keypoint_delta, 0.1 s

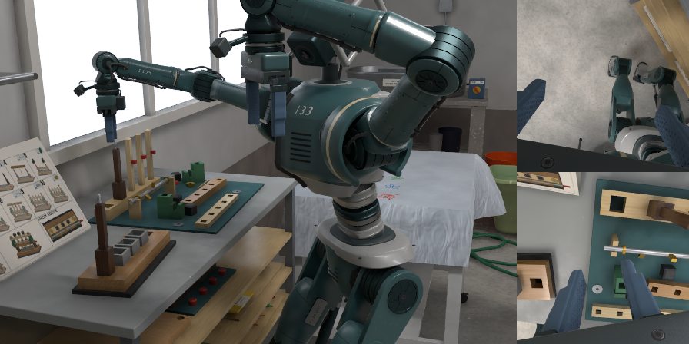R -426 350 1716, 1 100 -1, -6 1 100, 36. L 8 194 1039, 0 100 0, -34 0 94, 110. Base. Camera 613, -1 26 97, 100 2 0

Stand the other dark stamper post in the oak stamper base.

R491501553492500501509499501 L500500500 B500500500
